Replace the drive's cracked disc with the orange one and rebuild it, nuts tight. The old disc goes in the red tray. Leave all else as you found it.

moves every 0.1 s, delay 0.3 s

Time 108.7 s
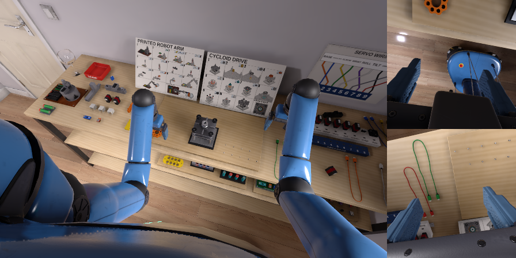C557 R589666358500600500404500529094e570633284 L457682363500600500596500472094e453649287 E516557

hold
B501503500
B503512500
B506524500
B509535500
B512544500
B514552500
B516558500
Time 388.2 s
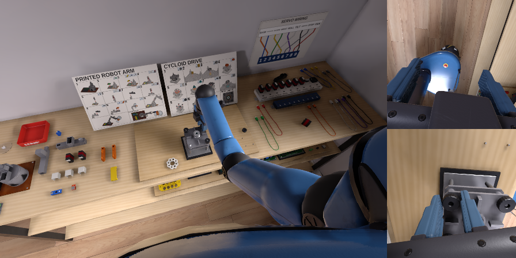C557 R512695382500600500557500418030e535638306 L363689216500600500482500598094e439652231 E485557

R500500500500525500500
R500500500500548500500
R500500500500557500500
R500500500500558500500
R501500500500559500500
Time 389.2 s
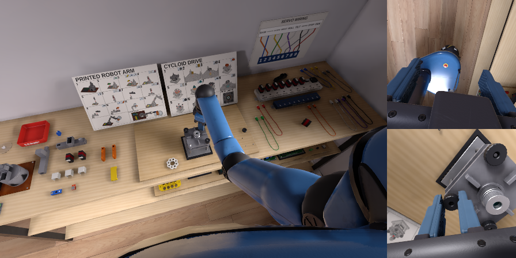C557 R512695382500600500447500415023e535638306 L363689216500600500482500598094e439652231 E485557

R500500499500559500500
R500500499500559500500
R500500499500559500500
R500500499500559500500
R500500499500559500500
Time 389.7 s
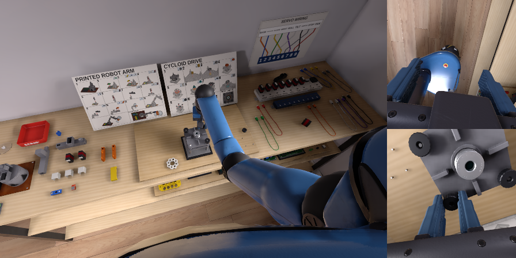C557 R512695382500600500401500511023e535638306 L363689216500600500482500598094e439652231 E485557

R500500499500558500500
R500500500500558500500
R500500500500559500500
R500500500500559500500
R500500500500559500500
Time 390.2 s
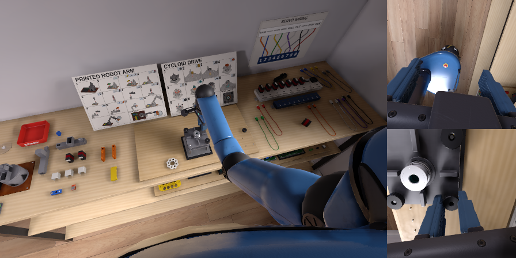C557 R512696382500600500467500594023e535638306 L363689216500600500482500598094e439652231 E485557

R500500500500559500500
R500500500500555500510
R500500500500534500506
hold
hold
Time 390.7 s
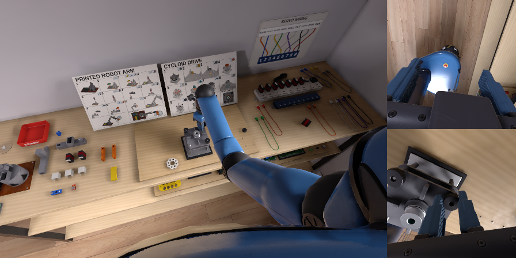C557 R512696382500600500571500571023e535638306 L363689216500600500482500598094e439652231 E485557

hold
hold
hold
hold
R500500500500476500500
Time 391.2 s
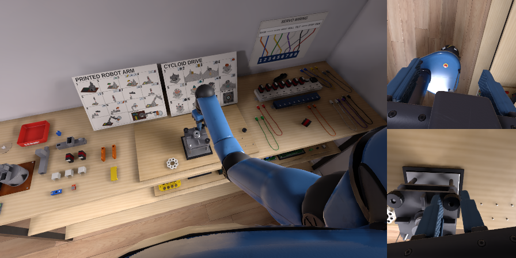C557 R512696382500600500588500547029e535638306 L363689216500600500482500598094e439652231 E485557

R500500500500451500500
R500499500500442500500
R500499500500441500500
R500500499500441500500
R500500499500441500500
R500500500500441500500
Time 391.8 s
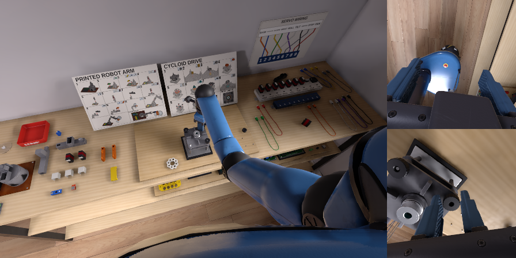C557 R512696382500600500537500593029e535638306 L363689216500600500482500598094e439652231 E485557

R500500500500442500500
R500500500500442500500
R501500500500441500500
R501499500500441500500
R500499500500441500500
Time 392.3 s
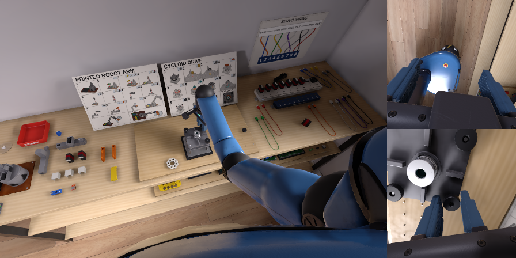C557 R512696382500600500432500574029e535638306 L363689216500600500482500598094e439652231 E485557

R500500500500442500500
R500500500500442500500
R500500500500441499500
R500500500500441499500
R500499500500441500500
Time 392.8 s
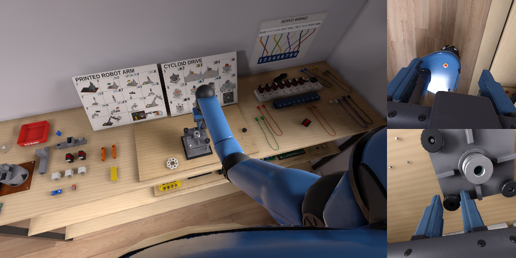C557 R512696382500600500404500471029e535638306 L363689216500600500482500598094e439652231 E485557

R500499500500441500500
R500500499500441500500
R500500499500442500500
R500500500500442499500
R500500500500445499470
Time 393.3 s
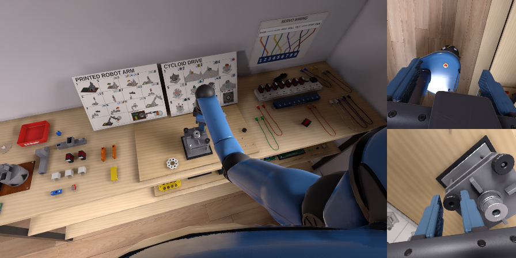C557 R512696382500600500485500401029e535638306 L363689216500600500482500598094e439652231 E485557

R500500500500466500500
hold
R501499500500498500500
R500499500500504500500
R500499500500525500500
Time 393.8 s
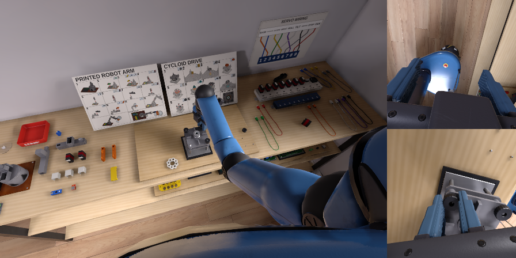C557 R512696382500600500565500424024e535638306 L363689216500600500482500598094e439652231 E485557

R500499500500547500500
R500499500500557500500
R501499500500559500500
R501499500500559500500
R501499500501559500500
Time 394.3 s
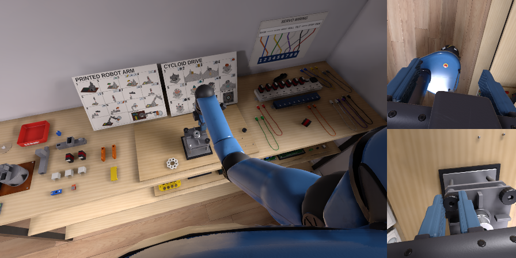C557 R512696382500600500523500403023e535638306 L363689216500600500482500598094e439652231 E485557

R500499500501558500500
R500500499500558500500
R500500499500559500500
R500500499500559500500
R500500499500559500500
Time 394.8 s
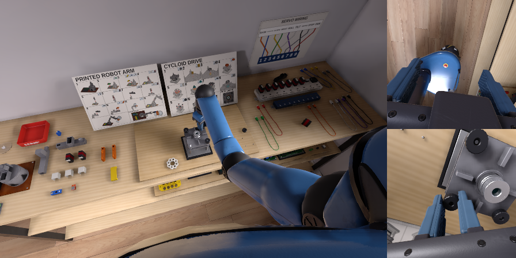C557 R512696382500600500422500437023e535638306 L363689216500600500482500598094e439652231 E485557

R500499499500558500500
R500499499500559500500
R500500499500559500500
R500500499500559500500
R500500499500559500500
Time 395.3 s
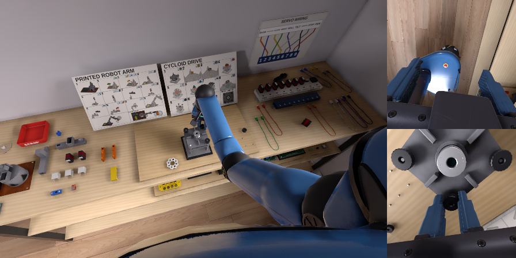C557 R512696382500600500410500543023e535638306 L363689216500600500482500598094e439652230 E485557

R500500499500558500500
R500499500500558500500
R500499500500559500500
R500499500500559500500
R500500500500559500500
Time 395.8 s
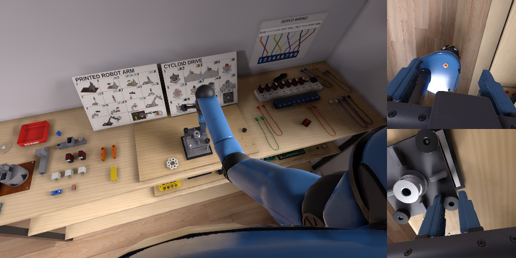C557 R512696382500600500499500600023e535638306 L363689216500600500482500598094e439652231 E485557

R500500500500555500510
R500499500500533500507
R500499500500511500500
R500500500500502500500
hold
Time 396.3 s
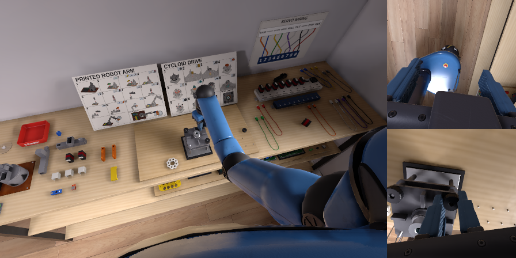C557 R512696382500600500586500550024e535638306 L363689216500600500482500598094e439652231 E485557

hold
hold
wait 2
R500499500500475500500
R500499500500450500500
R500500500500442500500
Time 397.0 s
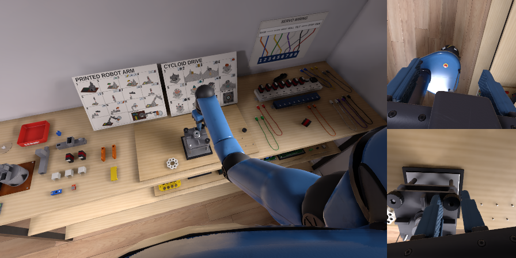C557 R512696382500600500589500546030e535638306 L363689216500600500482500598094e439652231 E485557

R500500500500441500500
R500500500500442500500
R500500500500441500500
R500500500500441500500
R500499500500442500500
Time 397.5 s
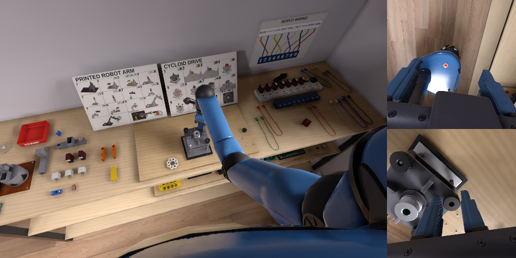C557 R512696382500600500526500597030e535638306 L363689216500600500482500598094e439652231 E485557

R501499499500442500500
R501500499500441500500
R500500500500441500500
R500500500500441499500
R500500500500442499500
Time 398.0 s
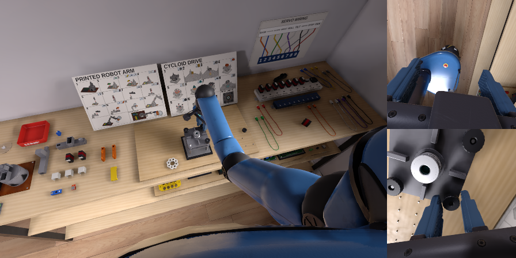C557 R512696382500600500425500566030e535638306 L363689216500600500482500598094e439652231 E485557

R500500500500441500500
R500499500500441500500
R500500500500442500500
R500500500500442500500
R500499500500441500500
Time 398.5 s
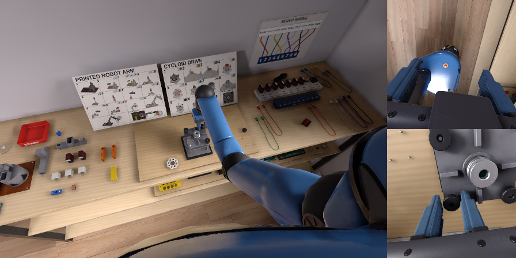C557 R512696382500600500408500460030e535638306 L363689216500600500482500598094e439652231 E485557

R500499500500441500500
R500500500500441500500
R500500500500441499500
R500500500500445499470
R500500499500466500500
